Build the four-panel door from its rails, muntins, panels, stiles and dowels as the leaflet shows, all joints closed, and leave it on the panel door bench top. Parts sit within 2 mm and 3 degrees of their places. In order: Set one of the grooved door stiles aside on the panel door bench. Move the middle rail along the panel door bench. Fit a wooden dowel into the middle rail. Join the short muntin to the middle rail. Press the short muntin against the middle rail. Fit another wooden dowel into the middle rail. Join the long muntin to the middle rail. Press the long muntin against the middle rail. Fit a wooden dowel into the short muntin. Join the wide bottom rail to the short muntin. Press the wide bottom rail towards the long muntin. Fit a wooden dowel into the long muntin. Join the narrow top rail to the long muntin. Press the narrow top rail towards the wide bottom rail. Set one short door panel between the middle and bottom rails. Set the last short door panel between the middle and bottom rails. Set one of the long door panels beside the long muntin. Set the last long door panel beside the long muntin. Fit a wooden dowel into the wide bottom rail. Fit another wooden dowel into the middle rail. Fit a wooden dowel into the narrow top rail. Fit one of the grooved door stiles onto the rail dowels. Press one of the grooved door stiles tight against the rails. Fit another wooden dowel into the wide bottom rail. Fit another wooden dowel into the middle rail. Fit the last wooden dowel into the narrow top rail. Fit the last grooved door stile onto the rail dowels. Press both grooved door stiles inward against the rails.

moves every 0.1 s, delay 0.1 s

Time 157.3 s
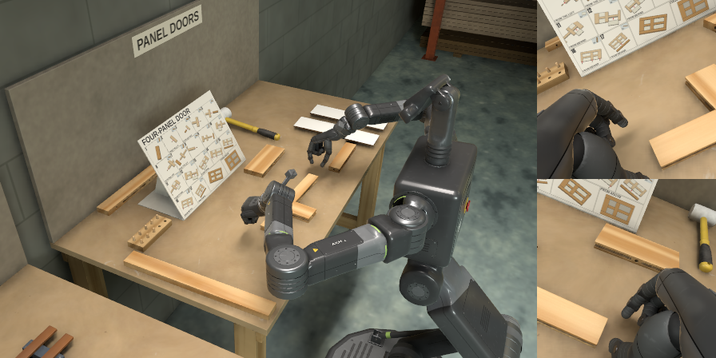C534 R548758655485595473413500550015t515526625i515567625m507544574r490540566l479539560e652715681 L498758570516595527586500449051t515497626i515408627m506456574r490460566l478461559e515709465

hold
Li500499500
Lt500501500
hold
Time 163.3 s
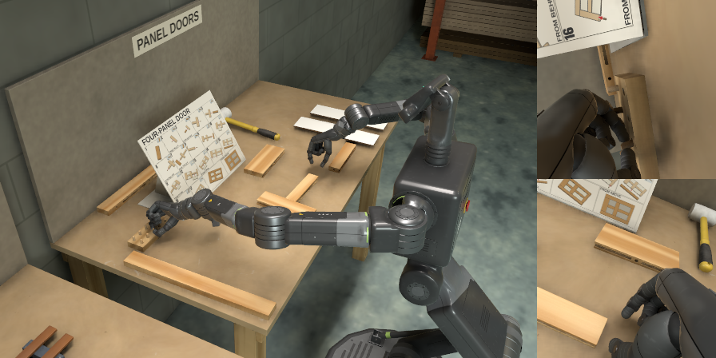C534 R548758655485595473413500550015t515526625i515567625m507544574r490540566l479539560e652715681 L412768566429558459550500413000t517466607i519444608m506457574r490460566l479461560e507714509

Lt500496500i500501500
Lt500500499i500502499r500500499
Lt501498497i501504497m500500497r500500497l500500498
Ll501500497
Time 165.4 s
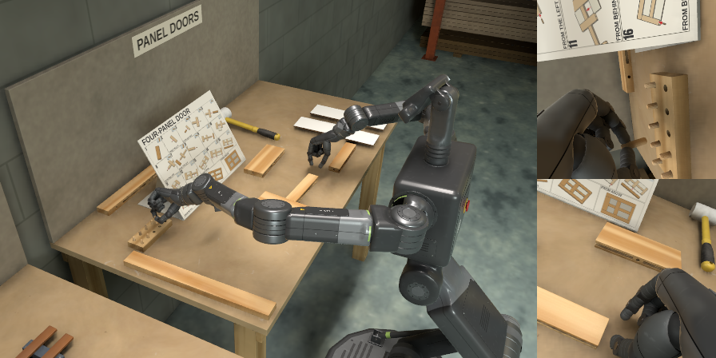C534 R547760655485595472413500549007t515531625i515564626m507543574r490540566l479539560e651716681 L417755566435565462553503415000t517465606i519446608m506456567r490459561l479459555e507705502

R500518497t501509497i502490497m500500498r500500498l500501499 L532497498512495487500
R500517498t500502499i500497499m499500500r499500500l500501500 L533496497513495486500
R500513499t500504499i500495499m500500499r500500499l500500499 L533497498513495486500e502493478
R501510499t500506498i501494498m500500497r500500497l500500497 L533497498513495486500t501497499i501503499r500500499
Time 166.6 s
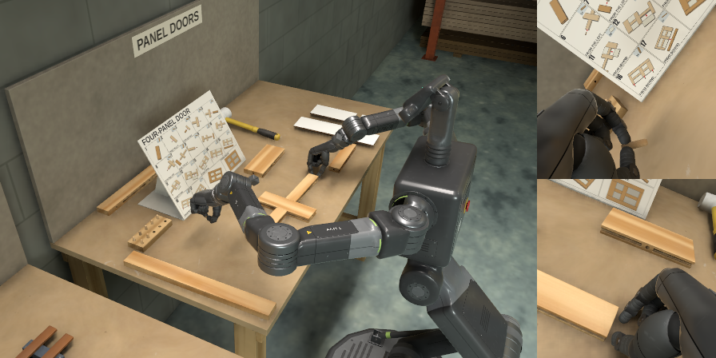C534 R547769654485595472413500549003t515533625i516560626m506543574r490540566l478539559e651719681 L457755566484599499573511432000t517464606i519447608m506456565r490458558l478459553e510704477

L533499497513495486500t501497498
L533500497513495486500
L533502497513495487500t501497499m500500501
L533504497513495487500t501498499i500502499r500500501l501500501
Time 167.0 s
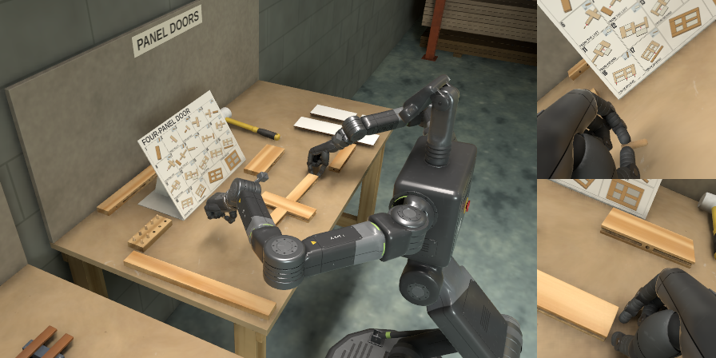C534 R547769654485595472413500549004t515533625i516560626m506543574r490540566l478539559e651719681 L471755566502598517579509440000t517464606i519447608m506456565r490458558l478459553e513706468

L533507497513495486500m500500502
L533509497513496486500m500500502r500501502
L533513497513496487500l500500501e511509481
L531515498512496488500
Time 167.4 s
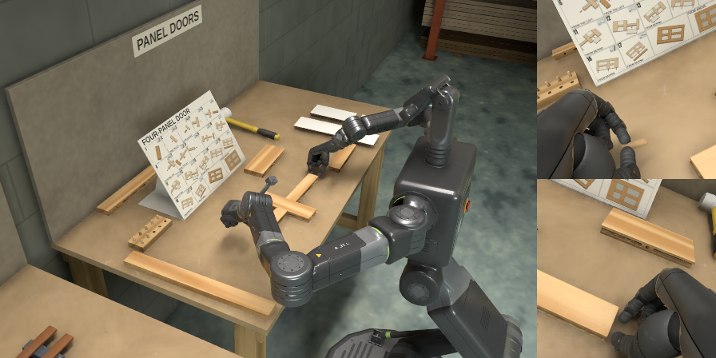C534 R547769654485595472413500549004t515533625i516560626m506543574r490540566l478539559e651719681 L487759566520590538585504447000t518465606i519446608m506456567r490459560l479459554e518711458

L527518499510496490500
L522521501508497492500
L514523503505498495500
L508524505
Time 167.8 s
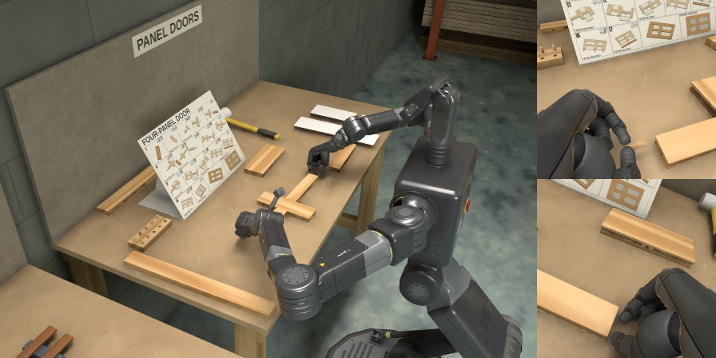C534 R547769654485595473413500549004t515533625i516560626m506543574r490540566l478539559e651719681 L496767567527582550587500451000t518464606i519446608m506456567r490459560l478459554e521716455

L504521505
L502515503
L501508501
hold
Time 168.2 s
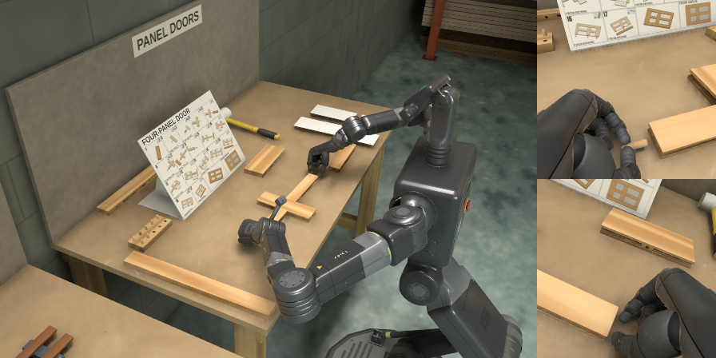C534 R547769654485595473413500549004t515533625i516560626m506543574r490540566l478539559e651719681 L497773569528582550587500452000t518464606i519446608m506456567r490459560l478459554e520719456

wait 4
L500499500
hold
hold
L500499500
hold
hold
R500500499 L501500501500499500500
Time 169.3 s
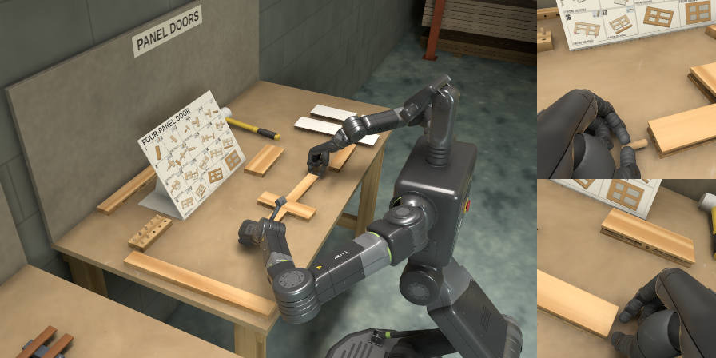C534 R547769654485595473413500549004t515533625i516560626m506543574r490540566l478539559e651719681 L497774569528582550587500452000t518464606i519446608m506456567r490459560l478459554e520720457

R500501499 L502500502500498500500
R499502499500501500500 L502500503500498499500
R499501499 L502499503501497500500
L502500503501498500500
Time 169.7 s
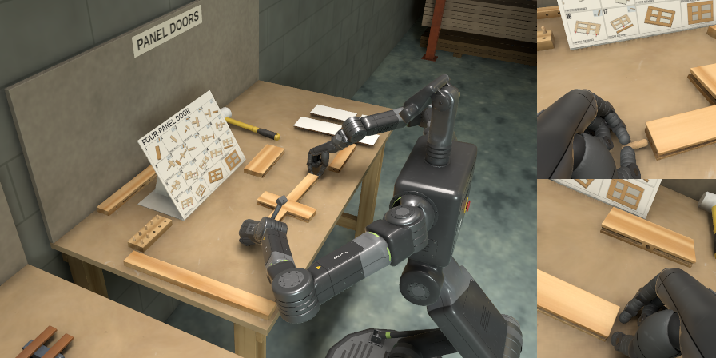C534 R547770654485595473413500550004t515533625i516560626m506543574r490540566l478539559e651719681 L498774570527582550589499454000t518464606i519446608m506456567r490459560l478459554e520721458

L502500502
L501499501
L501499501
L502499502
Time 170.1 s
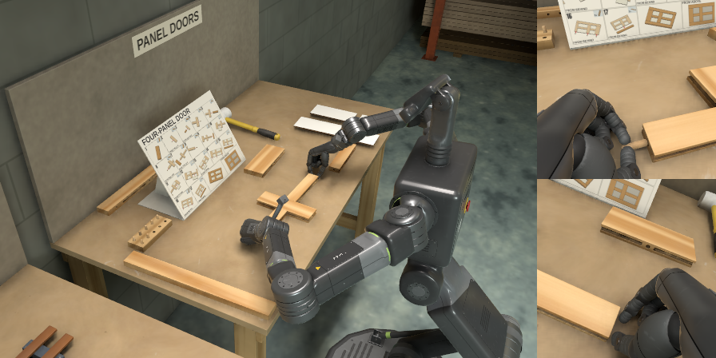C534 R547770654485595473413500550004t515533625i516560626m506543574r490540566l478539559e650719681 L498774571526582551589500455000t518464606i519446608m506456567r490459560l478459554e520722458

L502500502
L502499502
L502500502
hold
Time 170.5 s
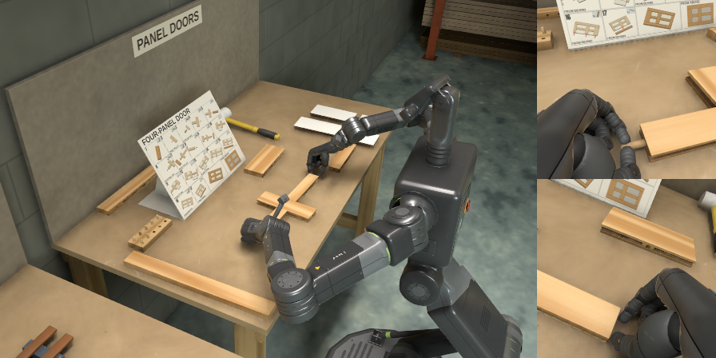C534 R547770654485595473413500550004t515533625i516560626m506543574r490540566l478539559e650719681 L499774572526582551589500455000t518464606i519447608m506456567r490459560l478459554e519722459

Lt500498500i500503499m500500501
Lt500497500
Li501504498m500500499r500499499l501500499
Lt500496499
Lt500498499i500502499m500500499r500500499
Lt500500499i499500500m500500501r500501501l500500501
Lt500501500i500499500
Lt500502500i500498500
Lt500503501i500497500
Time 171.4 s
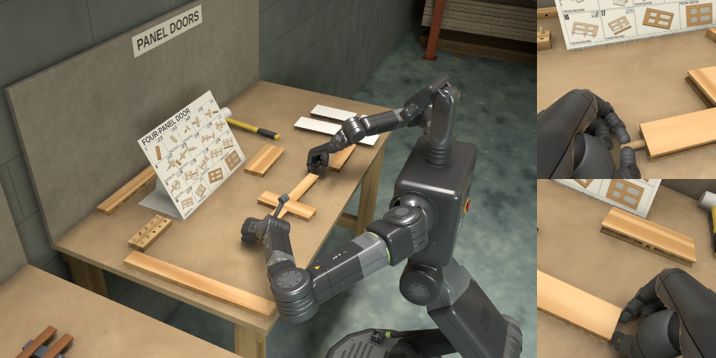C534 R547770654485595473413500550004t515533625i516560626m506543574r490540566l478539559e650719681 L499774572526582551589500455000t518465606i519446608m507456567r490459560l478459554e519722459

Lt500504500i499497500
Lt499508501i498489500m500500502r500500502l500500501
Lt499508501i498489500r500501503l500501503
Lt500504500m500499503l501502503
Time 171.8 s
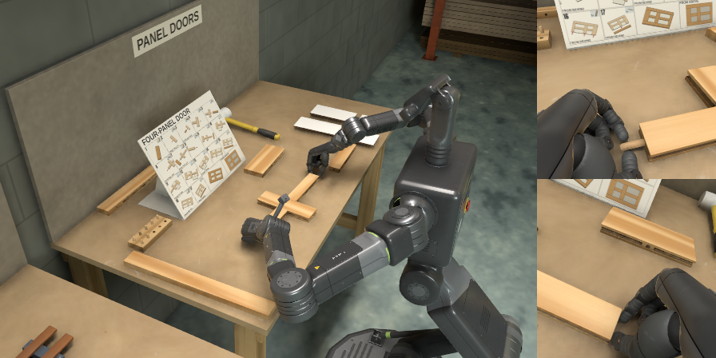C534 R547770654485595473413500550004t515533625i516560626m506543574r490540566l478539559e650719681 L499774573526582551589500455010t517472606i518438608m507456569r490459561l478459555e519722459

Lm500501505r500501503l501501503
Li500499500
Lr500500502l500500502
hold
